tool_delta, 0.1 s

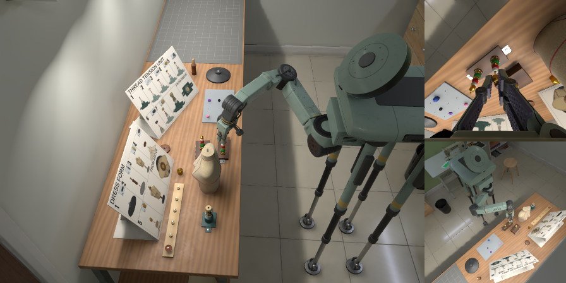R 23 1239 1115, -16 98 14, -67 0 -74, 11. Base. Camera 1360, -2 75 66, 100 2 0

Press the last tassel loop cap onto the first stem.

R504499503500500500489 B500500500
